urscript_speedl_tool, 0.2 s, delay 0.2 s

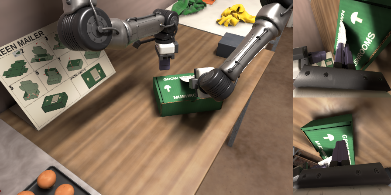R 59 540 743, 2 99 -13, -15 14 98, 0. L 174 550 667, -13 57 81, 9 82 -57, 0. Base. Camera 1476, -1 69 73, 100 1 0

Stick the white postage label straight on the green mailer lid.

speedl(in_tool([-0.185, -0.016, 0.054, 0.00, 0.00, 0.00]), a=5) # right
rq_move(255) # right
speedl(in_tool([-0.002, 0.054, 0.021, 0.00, 0.00, 0.00]), a=5) # left
rq_move(255) # left
set_base([0.000, 0.000, 0.00])
